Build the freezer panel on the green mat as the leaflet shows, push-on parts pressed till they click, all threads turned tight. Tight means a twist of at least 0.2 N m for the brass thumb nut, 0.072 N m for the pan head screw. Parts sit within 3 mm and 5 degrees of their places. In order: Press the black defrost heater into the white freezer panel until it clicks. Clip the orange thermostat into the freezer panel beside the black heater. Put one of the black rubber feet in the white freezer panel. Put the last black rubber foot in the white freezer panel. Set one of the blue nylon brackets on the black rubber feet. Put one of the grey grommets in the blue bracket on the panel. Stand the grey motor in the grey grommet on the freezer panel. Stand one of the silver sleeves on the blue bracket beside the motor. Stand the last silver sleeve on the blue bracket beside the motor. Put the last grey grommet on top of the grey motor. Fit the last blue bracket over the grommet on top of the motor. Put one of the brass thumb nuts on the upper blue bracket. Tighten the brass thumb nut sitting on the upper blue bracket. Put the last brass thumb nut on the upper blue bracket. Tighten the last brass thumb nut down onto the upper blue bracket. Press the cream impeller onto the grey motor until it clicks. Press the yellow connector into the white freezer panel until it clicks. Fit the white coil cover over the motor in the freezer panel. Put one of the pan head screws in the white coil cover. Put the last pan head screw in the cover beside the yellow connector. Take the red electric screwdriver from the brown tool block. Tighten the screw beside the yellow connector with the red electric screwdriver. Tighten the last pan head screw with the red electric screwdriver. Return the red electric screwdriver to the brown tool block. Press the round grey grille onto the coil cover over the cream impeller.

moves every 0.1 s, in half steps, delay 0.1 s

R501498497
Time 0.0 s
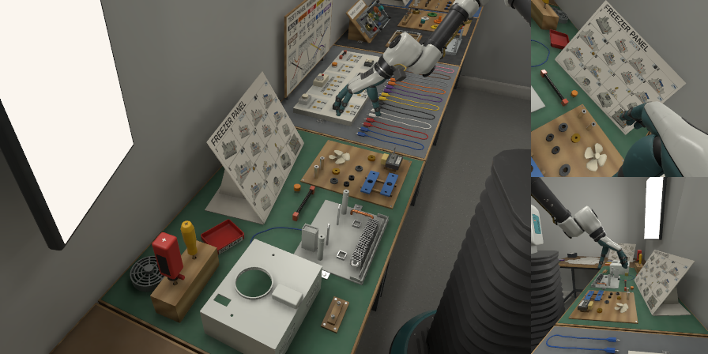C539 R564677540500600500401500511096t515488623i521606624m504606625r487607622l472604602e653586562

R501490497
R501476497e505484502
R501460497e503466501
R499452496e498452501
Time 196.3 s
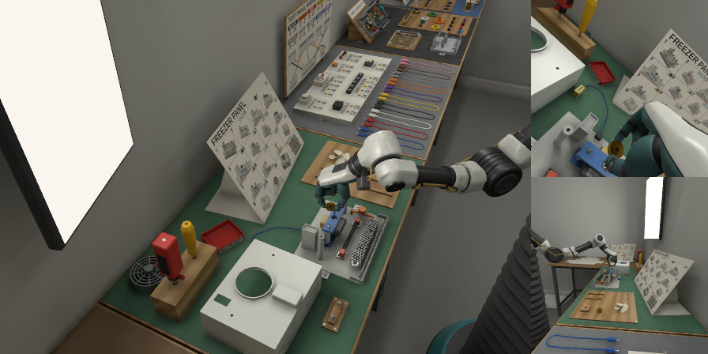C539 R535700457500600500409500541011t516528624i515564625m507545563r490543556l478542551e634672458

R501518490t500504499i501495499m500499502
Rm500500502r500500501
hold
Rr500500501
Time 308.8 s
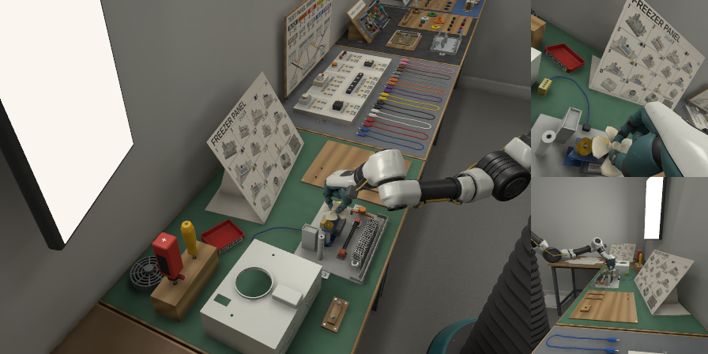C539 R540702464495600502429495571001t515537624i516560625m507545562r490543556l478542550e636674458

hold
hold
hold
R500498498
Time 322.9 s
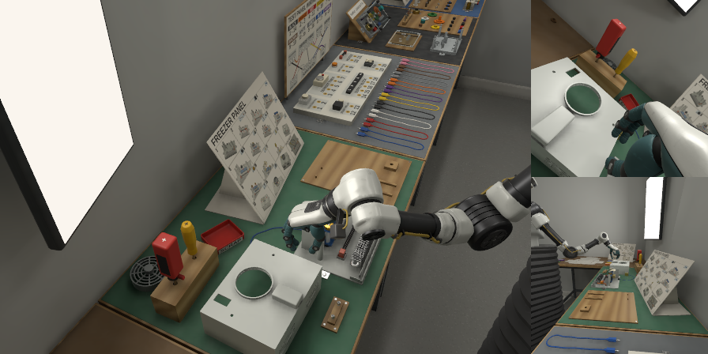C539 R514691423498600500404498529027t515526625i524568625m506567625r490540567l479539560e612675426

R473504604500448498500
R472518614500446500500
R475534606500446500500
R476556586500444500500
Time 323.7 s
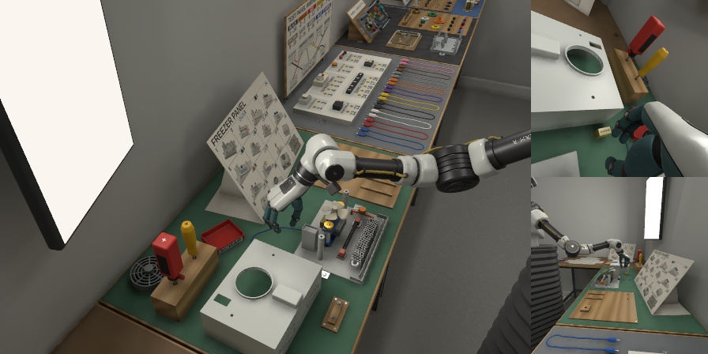C539 R505709453500600500409500458027t515526625i524568625m506568625r490540567l479539560e605663456

R497542506500468500500
R502524500500482502500
hold
hold
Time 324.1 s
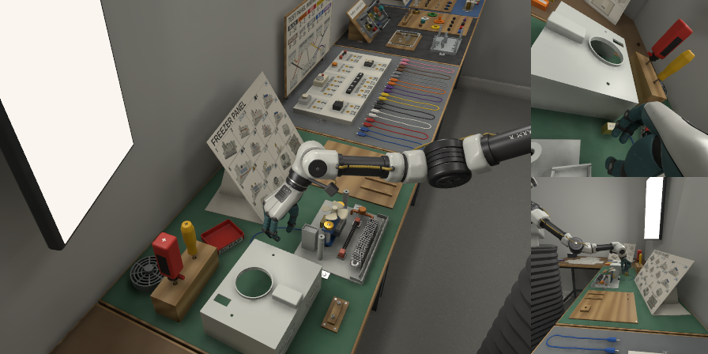C539 R504715454500600500417500445027t515526625i524568625m506568625r490540567l479539560e601660454

hold
hold
Rt500499500i500502501
Rt499491501i498511502m499492494
Rt499478502i496524502m499481478
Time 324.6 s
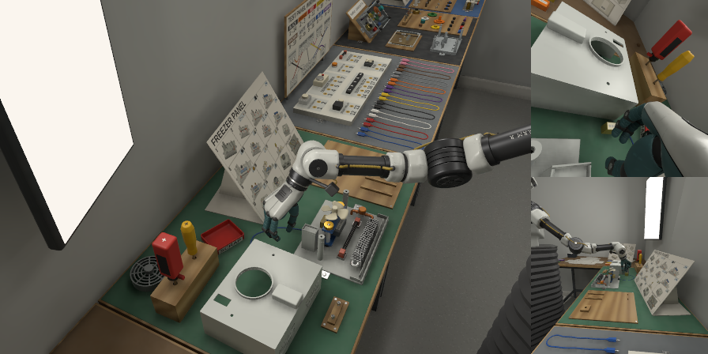C539 R504715454500600500417500445030t515524625i524571626m506566624r490540567l479539560e601660454

Rt500468500i495531499m499479462
Rt501470497i495526496m500487460
Ri495515496m500496474
Ri496506498m501498489
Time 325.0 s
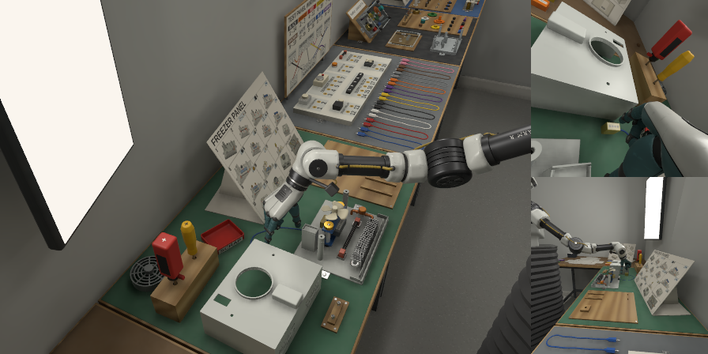C539 R504715454500600500417500445069t515490624i518604624m505545580r490540567l479539560e601660454

Rm501498494
Rm501499496
Rt500511502i500488502
R502492496500502500500i500488502
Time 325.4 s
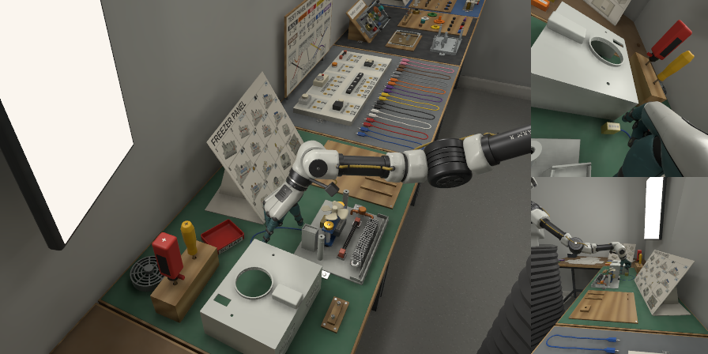C539 R504715454500600500417500445069t515489624i515603625m506544574r490540567l479539560e601660454

R502488496500504500500t500513501i500488501
R504484496500506500500t500510500
R504484496500506500500t500509500
R504482496500508500500t500510500i500495499
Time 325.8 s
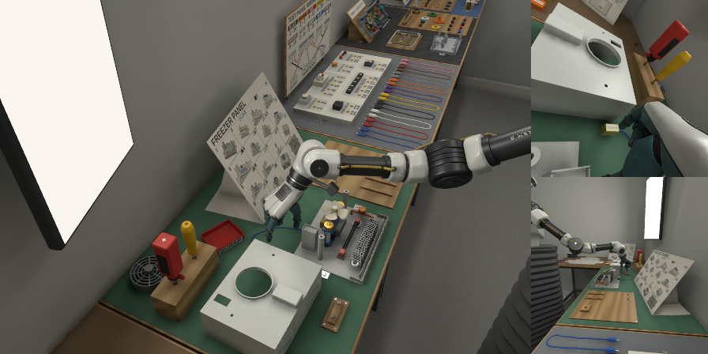C539 R504713454500600500415500447047t515505625i515590626m506544574r490540567l479539560e602661455

R503482494500508500500t500510499i500491499
R503480494500510500500t500509500i500490500
R503478492500510500500t500498500
R503476492500510500500t500511499i500488499m500500499r500500498l500500499
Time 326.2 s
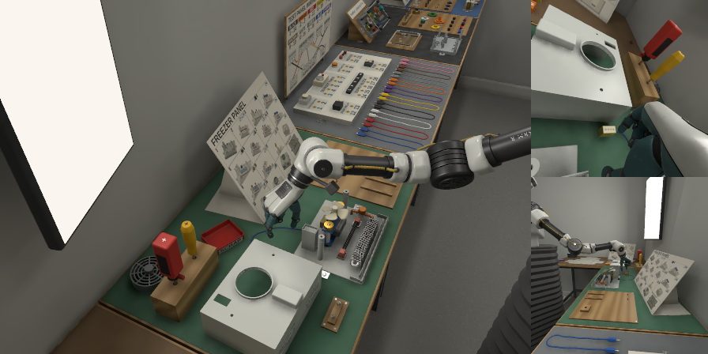C539 R504710453500600500412500453033t515514625i515580626m506544574r490540567l479539560e603662455

R503478494502510500500t500502500i500496500m499500500r500500499l501500500
R503478494500510500500t500503500
R503478494500510500500t500499500m500500501r500500501
R503478494500510500500
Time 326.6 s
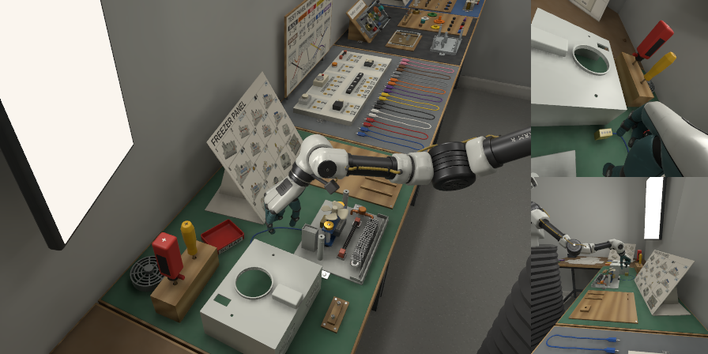C539 R504706452500600500409500459028t515517625i516576626m506544574r490540566l479539560e604663455

R503478494500510500500
R503480494500508500500
R502482496500508500500
R502484496500506500500
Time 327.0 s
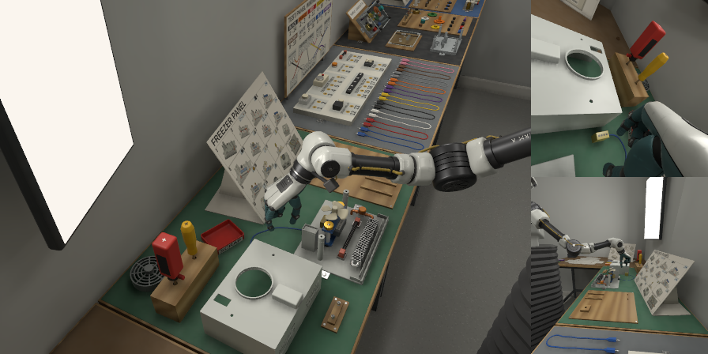C539 R504703451500600500407500464027t515518624i516576626m506544575r490540566l479539560e605664455

R502486496500506500500
R502486496502506500500
hold
hold
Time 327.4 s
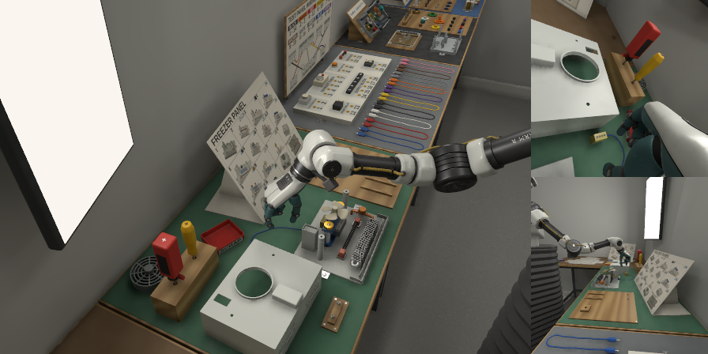C539 R504702451500600500405500468027t515518624i516576626m506544575r490540566l479539560e605664454

R504496498
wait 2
B501499500
B506494500
B515486499
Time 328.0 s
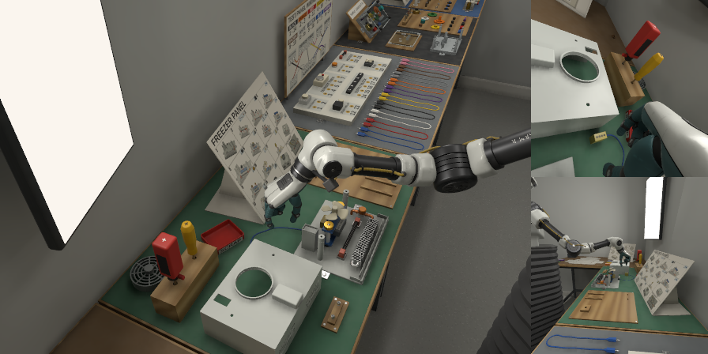C539 R504701451500600501405500468027t515518624i516576626m506544575r490540566l479539560e604664455

B521480498
B520481499
B511489500
R505492492500500502500
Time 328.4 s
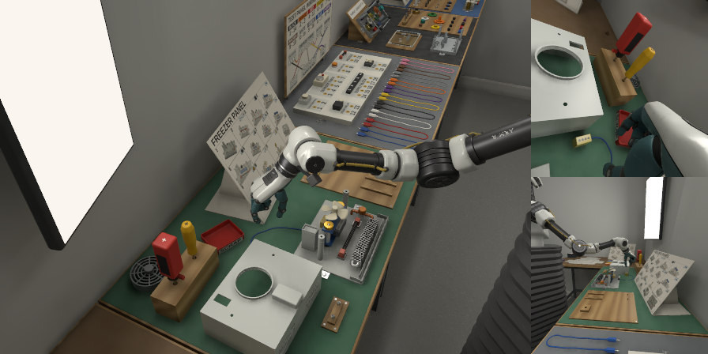C539 R492703457501600500405501468027t515518624i516576626m506544575r490540566l479539560e595664459

hold
hold
hold
R494504503
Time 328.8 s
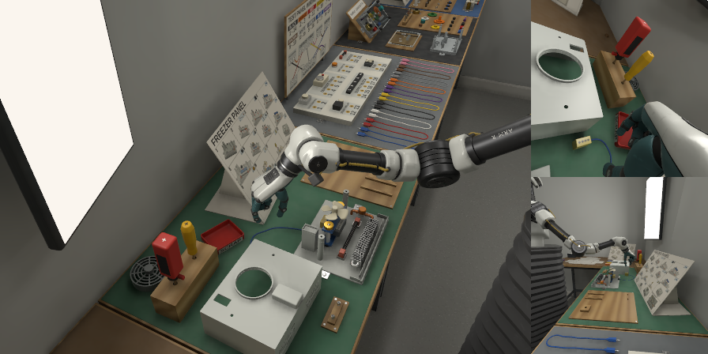C539 R496700455499600501405499468027t515518624i516576626m506544575r490540566l479539560e596664459

hold
hold
hold
hold
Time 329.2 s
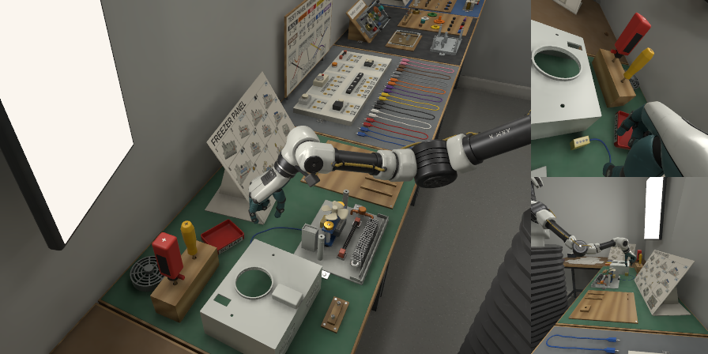C539 R494702456500600500405500468027t515518624i516576626m506544575r490540566l479539560e596664459

R505498492500520500500
R503506490500540500500
R502516480500552500500
R500518474500554500500
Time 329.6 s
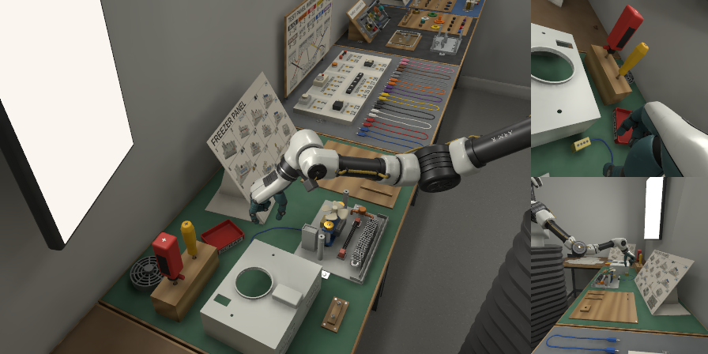C539 R494703455500600500401500488027t515518624i516576626m506544575r490540566l479539560e597667455

R501518466500554500500
R501518464502554500500
R503522466502552500500
R503526470502550502500
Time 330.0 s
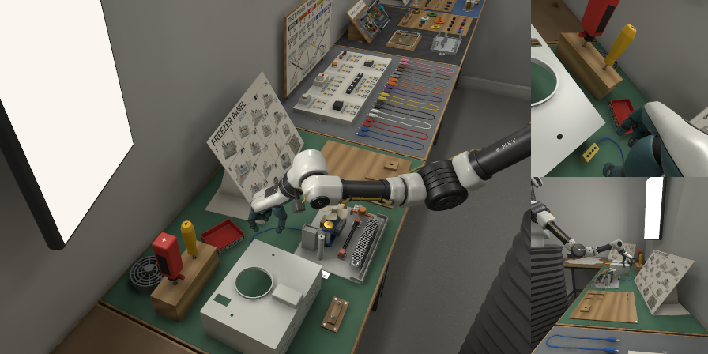C539 R494708448500600500403500523027t515518624i516576626m506544575r490540566l479539560e598671444

R502532480500542502500
R503534490500530500500
R502524498500516500500
hold
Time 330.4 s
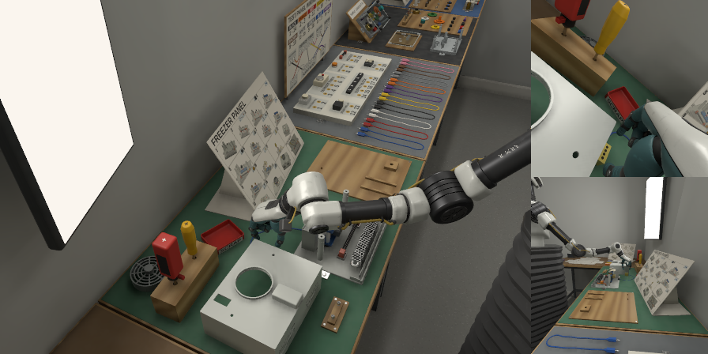C539 R494714446500600500410500543027t515518624i516576626m506544575r490540566l479539560e597671437

hold
hold
R502512498500502498500
R502528500
R502540500
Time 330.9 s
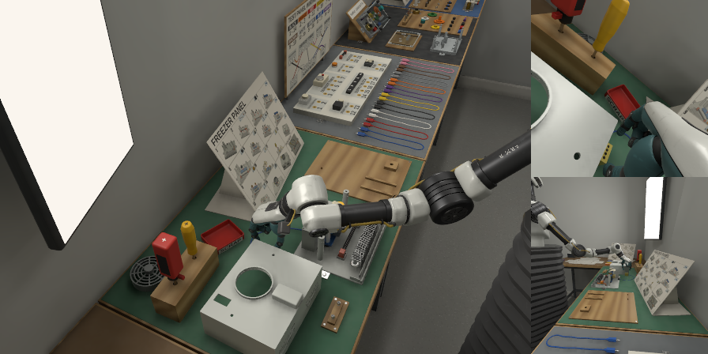C539 R494716446500600500411500545027t515518624i516576626m506544575r490540566l479539560e597671436

R502538500
R502530500
R504518500
R504508498
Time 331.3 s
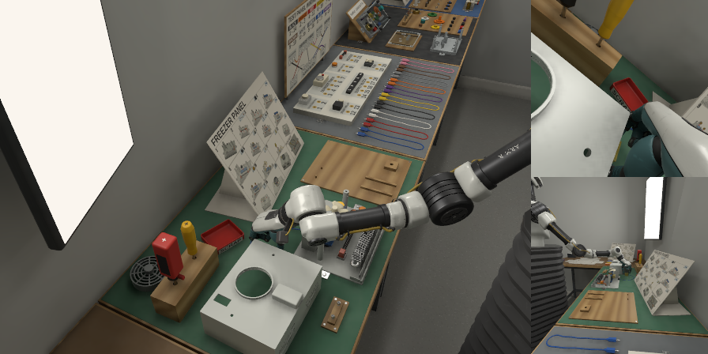C539 R494723446501600500411501545027t515518624i516576626m506544575r490540566l479539560e596670436

hold
R502496498
hold
hold
hold
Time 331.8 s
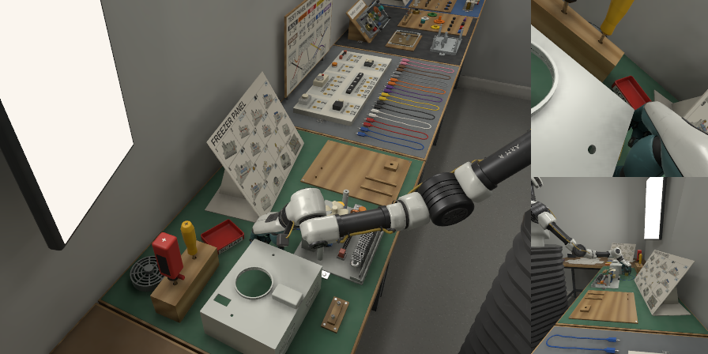C539 R494724446501600500411501545027t515518624i516576626m506544575r490540566l479539560e597671435

Rt500505500i500495500
hold
Ri500494500
Rt500504500i500494500
Ri499494500
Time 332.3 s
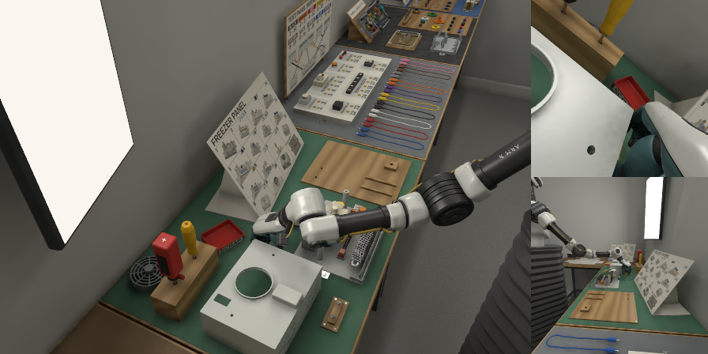C539 R494724446501600500411501545020t515523624i516571626m506544575r490540566l479539560e597671435

Rt500504500i500494500
Rt500506499i500492498
Rt501522494i503478492m500500497r500500497l500500498
Rt503536486i506465484l500500497
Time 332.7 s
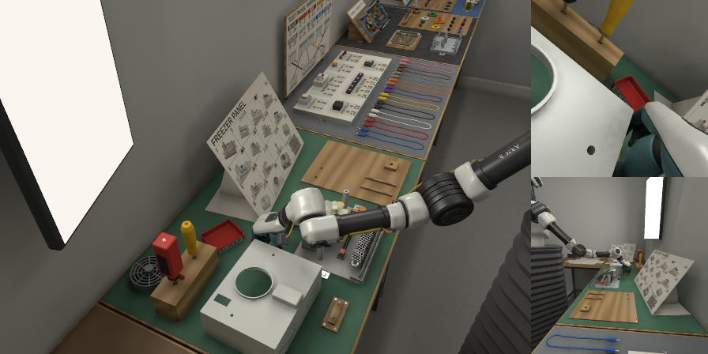C539 R494724446500600500411501545016t515524625i515567626m506544574r490540566l479539560e597671435

Rt504541482i507462481m500500497r500500497
Rt505542481i508462480m500500497r500500497l501500497
Ri507461480m500500497r500500497
Rt505540482m500500497r500500497l501500498
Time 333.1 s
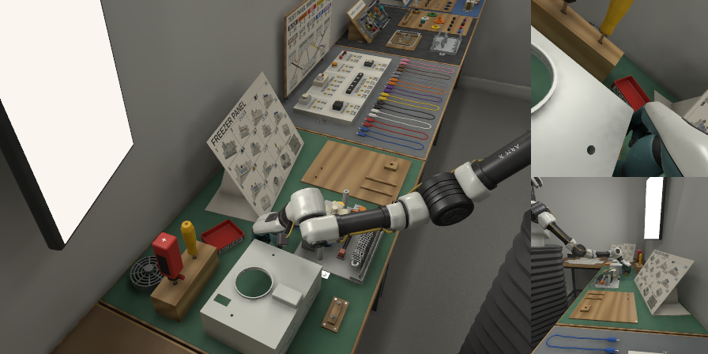C539 R494724446501600500411501545014t515526624i515566625m506544570r490540562l479539556e597671435

Rm500500497r500500497l500500498
hold
Rm500500497r500501497l500500498
R506482501
R510458501m500500497l500501498
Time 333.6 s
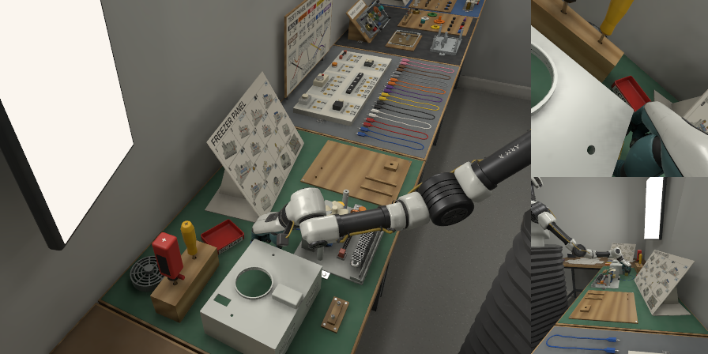C539 R494724446501600500411501545014t515526624i516566625m507544566r491540558l479539553e597671436

R524430506
R545412510m500501498r499501499
R565408514
R577408515r499501499l500501499
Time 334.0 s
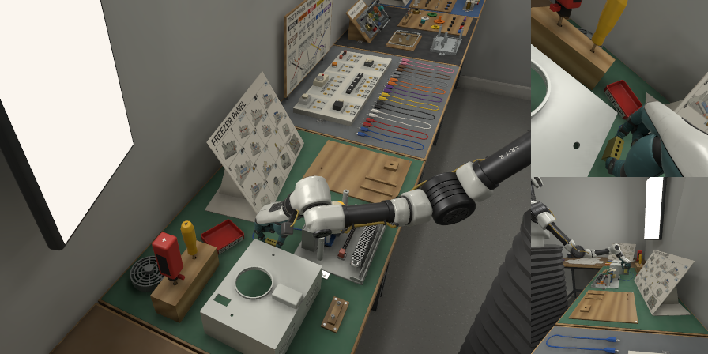C539 R499712448500600500411500545014t515526624i515566625m507545563r490541557l479540552e603675441

R587424515
R599448515
R593480514r500502499l500501500
R569508512
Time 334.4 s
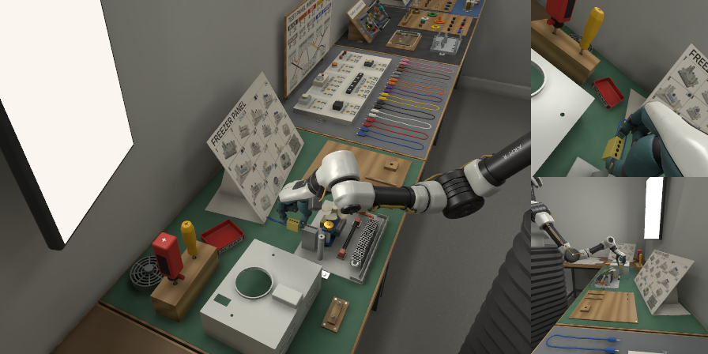C539 R516699451500600500411500545015t515526624i515566625m507545563r490542556l478541551e614680452

R539520511
hold
R506504501
hold
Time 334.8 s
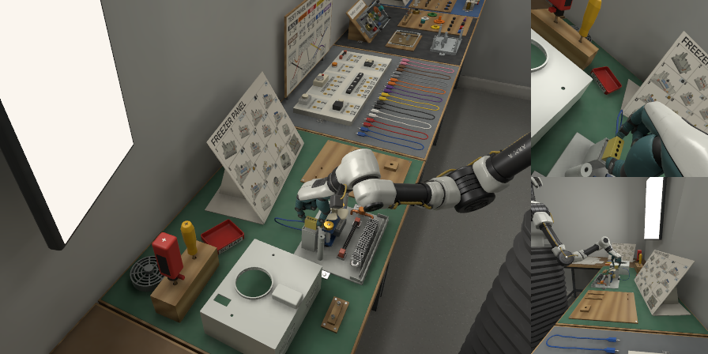C539 R523702453500600500411500545015t515526624i515566625m507545563r490543556l478542551e619682455

hold
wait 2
R500496498
hold
hold
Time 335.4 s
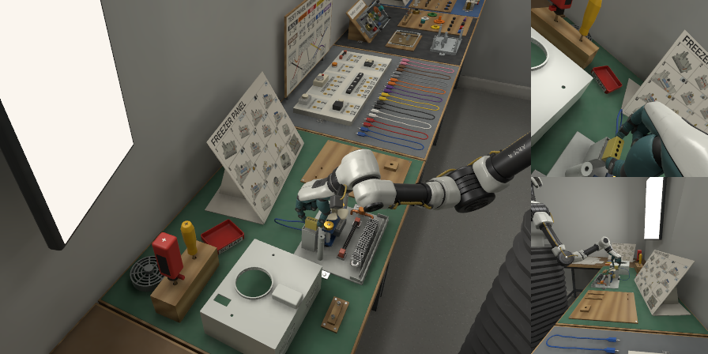C539 R523702453500600500411500545015t515526624i516566625m507545563r490543556l478542551e619682455

R500498498
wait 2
R502498500502502500500
R500500500t506540481
R500502500502504500500
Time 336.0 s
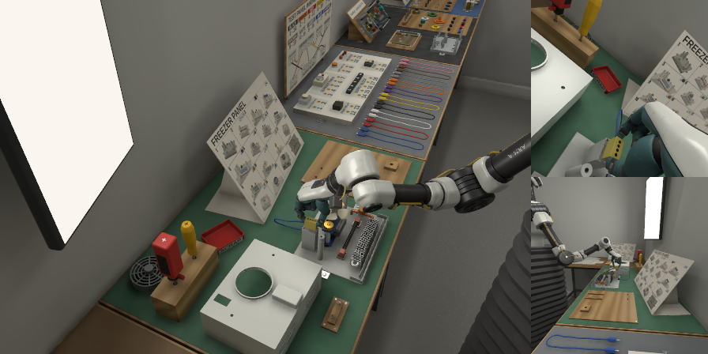C539 R522703453501600500411500545015t515526624i515566625m507545563r490543556l478542551e619682455

R498504498
R500506498500502498500
R500506498
R502506498
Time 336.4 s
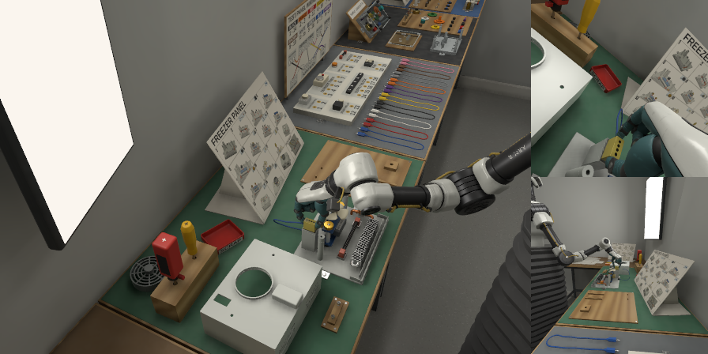C539 R522704453501600501412501547014t515526624i515566625m507545563r490543556l478542551e619682454

hold
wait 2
R502500498
R502504498
R502508498
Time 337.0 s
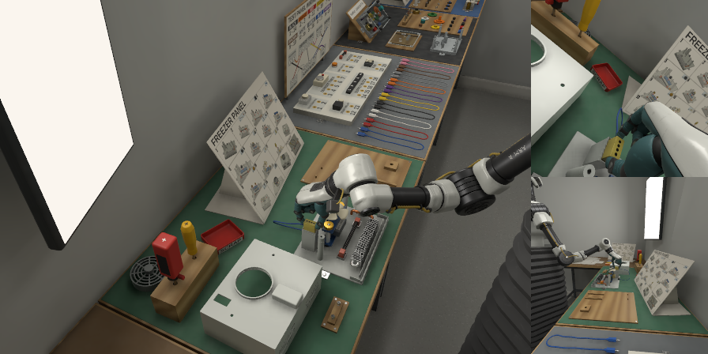C539 R522705453501600501412501547014t515526624i515566625m507545563r490543556l478542551e619682454

R502510498
R502514498
R502518500
R502522500
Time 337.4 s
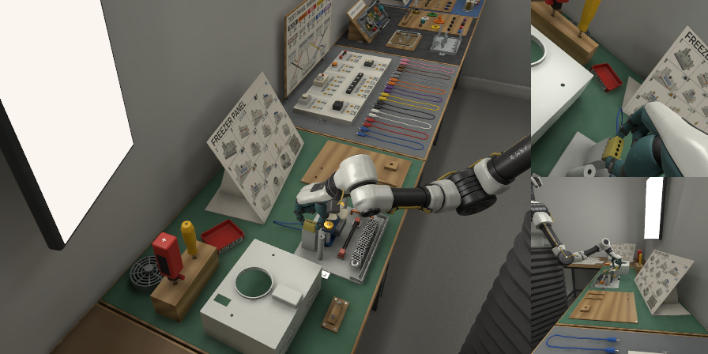C539 R522705453500600501411500547014t515526624i515566625m507545563r490543556l478542551e619682454

R502524500
R502526498
R502530498t504539483
R502534498
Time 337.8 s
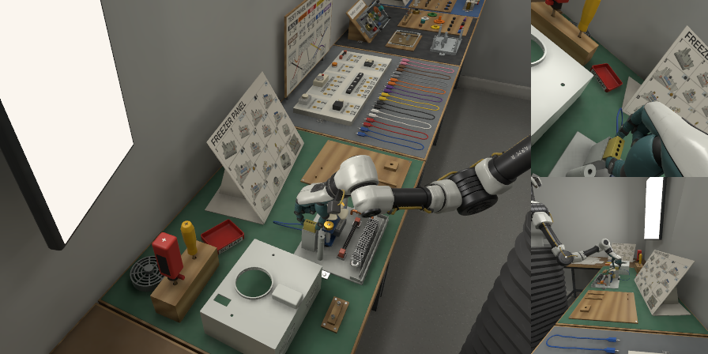C539 R522706453500600501411499547014t515526624i515566625m507545563r490543556l478542551e619682454

R496500498500500500500
R498500498500500498500
hold
R500502498
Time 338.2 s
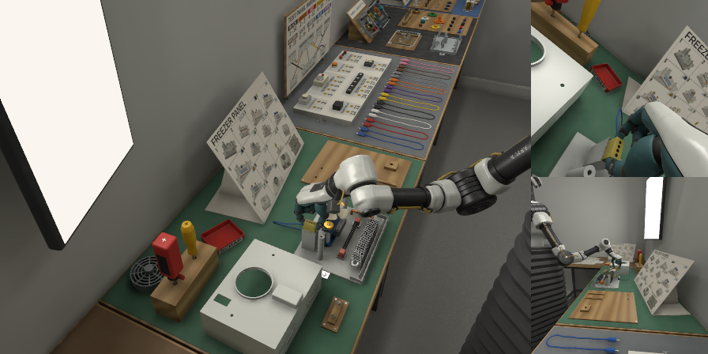C539 R522705453500600501412500547015t515525624i515565625m507545563r490543556l478542551e619682454

hold
hold
R502498498500500498500t505541482
R502494498
hold
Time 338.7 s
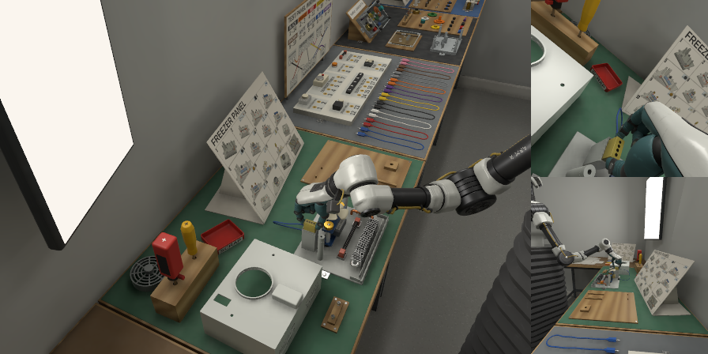C539 R522705453501600501412501547015t515526624i515566625m507545563r490543556l478542551e619682454

hold
Rt503532488i505469487
Rt501511497i502489497
Rt500499500i500501500
Rt500497500i500503500
Rt500495500i500505500
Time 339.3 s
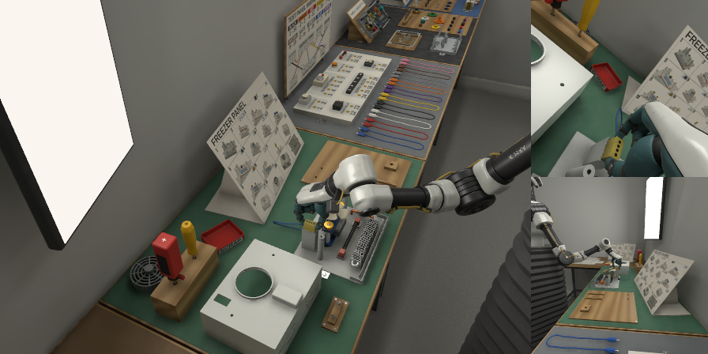C539 R522705453501600501412501547018t515524624i516568626m507545563r490543556l478542551e619682454

Rt500492500i500509500m500499505r500498504l501498503
Rt500494500i499507500m500498507l500499503
Rt500498500i499503500m500498508r500498507l501498506
Rm500500506r500499504l500499503
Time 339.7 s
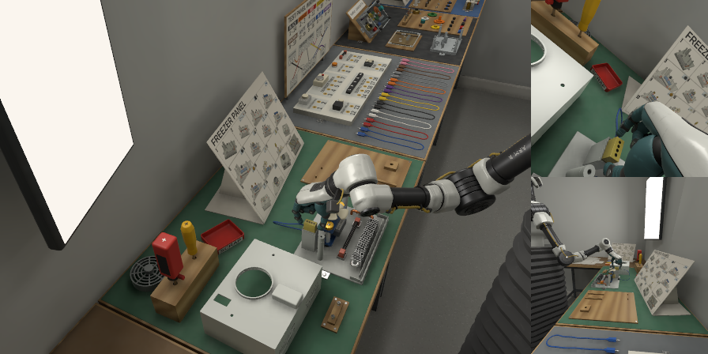C539 R522705453501600501412501547028t515517624i515576626m507543568r490541559l478541554e619682454

Rm500501504l500500502
R502494498t500501500r500500502l500500502
R502478498r500500502
R502462498m500500501r500500502
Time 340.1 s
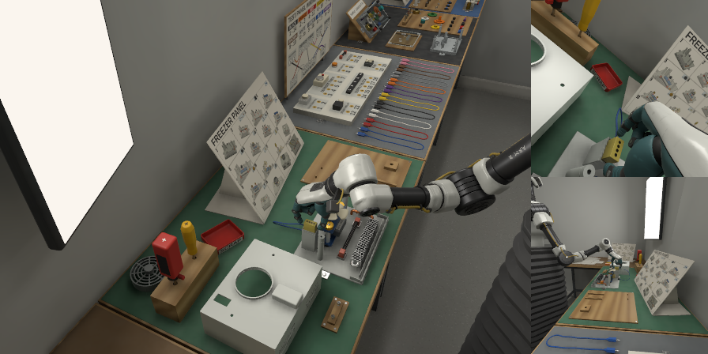C539 R522705453501600501412501547027t515518624i515575626m507544573r490541563l478540557e619682454

R502464498r500500502l501500501
Rl501500501
hold
hold
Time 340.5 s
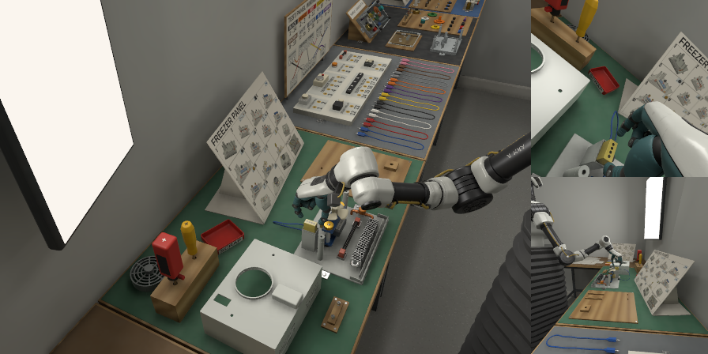C539 R522700453501600501412501547026t515518624i515575626m507544574r490541566l479540559e617681454

hold
Rt500497501i501504501m499500504
Rt500488502i501514502m499503521
Rt500477501i504521501m498523542
Rt500474498i506524498m500555545
Rt500481497i507517497m500551530
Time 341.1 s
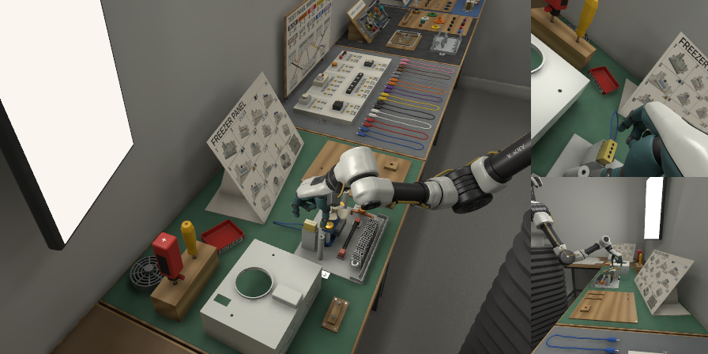C539 R522700453501600501412501547057t515502626i517593627m505553607r490541566l479540559e617681454

Rm502540509
Ri503503499m501518500
hold
R500496496t500505501i501494500m500494499
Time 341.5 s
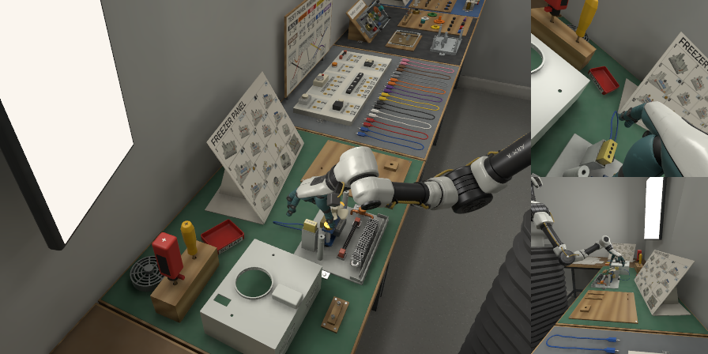C539 R522700453501600501412501547096t515488623i523604625m506604626r490541566l479540559e617681454

R492490479500498500500t500511501i500489500m500489499
R483482460500496500500t500515501i500489500m500488500
R473474435500494502500t500508500i500496500m500499500
R470470425500492502500t500514501i500494501m500492500r500500499
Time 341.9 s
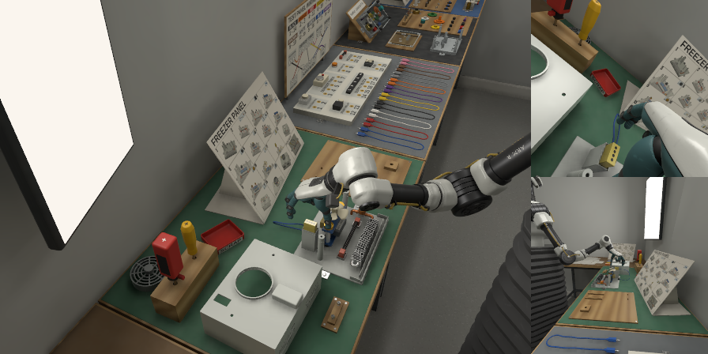C539 R520698449501600501411501545078t515501624i524593625m506594625r490541566l479540559e614681447

R470472427t500504500i500496500m500495500r500499501
R477478444500494500500t500502500
R489486469t501512499i500495500m500495500r500500499
R497492488t500498500i500500499m500499500r500501500
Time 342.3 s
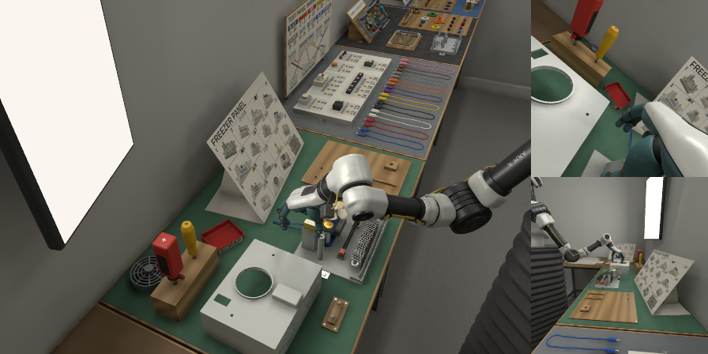C539 R514694436501600501409501541067t515507625i524588625m506589625r490540566l479540559e608679435

Rt500497500i500501500r500501500
Ri500502500r500500501
hold
Rl500499501 B500504496
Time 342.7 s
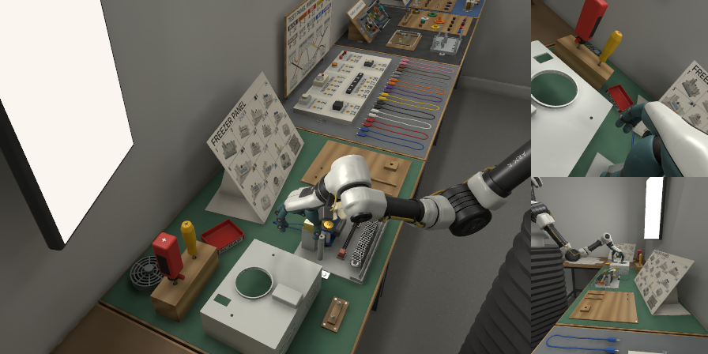C539 R514694436501600500409501541067t515506625i524588625m506588625r490541566l479540559e608679435

B499514485
B498528469
B497541455
B497550444
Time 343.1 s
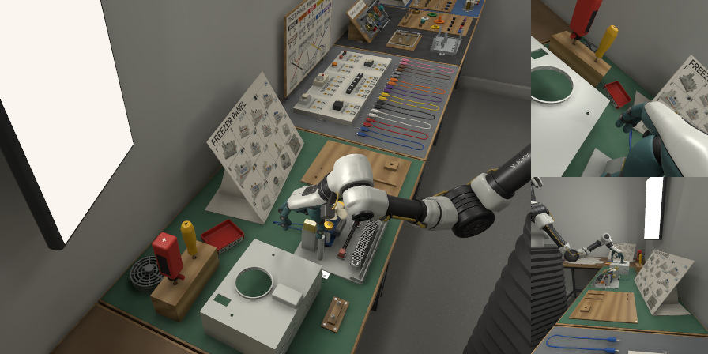C539 R519694439501600500411501546068t515505625i524588625m506588625r490540566l479539560e616679429

B497553441
B497552443
B498545450
B498533463
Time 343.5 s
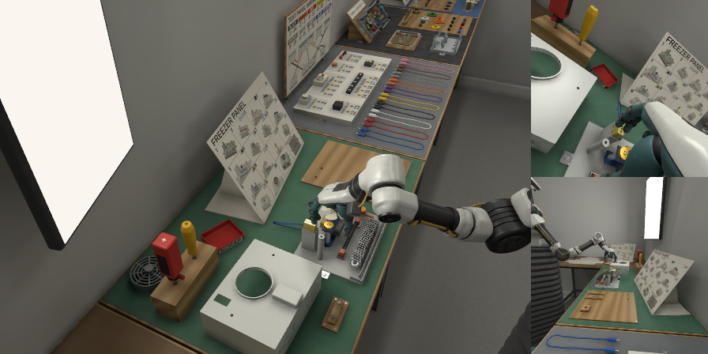C539 R537693440501600501420500560068t515505625i524588625m506588625r490540566l479539560e630679419

B499518479
hold
hold
hold
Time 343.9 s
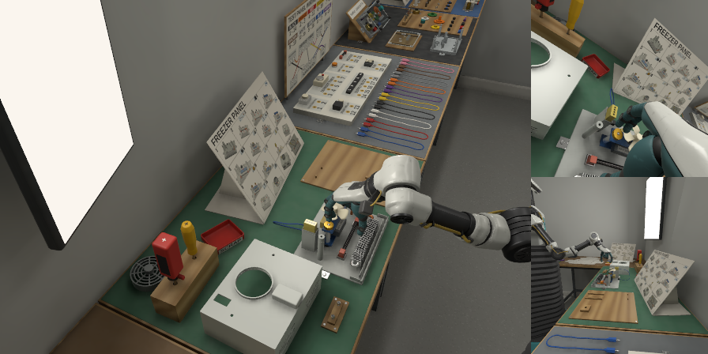C539 R542694441501600500423500564068t515505625i524588625m506588625r490540566l479539560e633679417

hold
hold
hold
hold
